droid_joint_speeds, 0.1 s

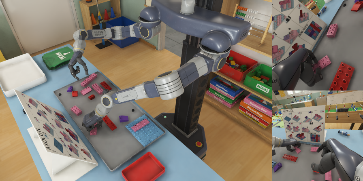R joints 78 69 -71 89 98 -67 22, 511 -300 949, -4 68 -73, 99 -5 -10, 26, tips 15 19 124, 15 75 125, 6 44 74, -10 40 66, -21 39 60. L joints 1 93 -125 61 84 -29 41, 605 -64 786, 0 0 -100, -84 54 0, 7, tips 17 -31 106, 18 -62 107, 6 -44 68, -9 -40 61, -21 -40 55. Torso joints 500. Base. Camera 831 625 1649, -45 -60 -67, -78 63 -4

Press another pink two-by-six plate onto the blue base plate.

[0.01, 0.00, 0.00, 0.01, 0.00, 0.00, 0.00, 0.73, 0.000, 0.000, 0.000, 0.000, 0.000, 0.000, 0.000, 0.000, 0.000, 0.000, 0.000, 0.000, 0.000, 0.000, 0.000, 0.02, 0.05, 0.04, 0.05, 0.02, -0.04, -0.01, 1.00, 0.000, 0.000, 0.000, 0.000, 0.000, 0.000, 0.000, 0.000, -0.009, 0.000, 0.000, 0.000, 0.000, 0.000, 0.000, 0.000, 0.000, 0.000, 0.00]
